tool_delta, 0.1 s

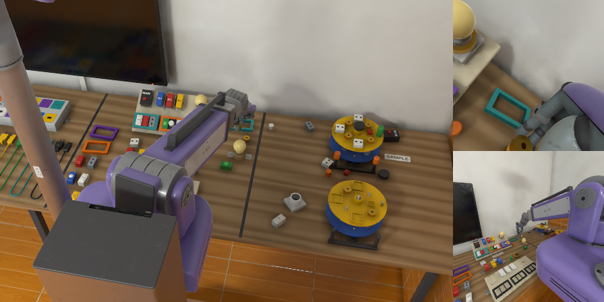R 41 1209 1294, 0 100 -1, 27 1 96, 17, tips 15 29 122, 23 62 123, 6 61 123, -8 29 69, -17 30 59. Base. Camera 1312, 0 72 69, 100 0 0

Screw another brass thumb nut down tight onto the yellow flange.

R444466478500500470485t501513496i499493499m500494498r500499496l500500498 B500500500
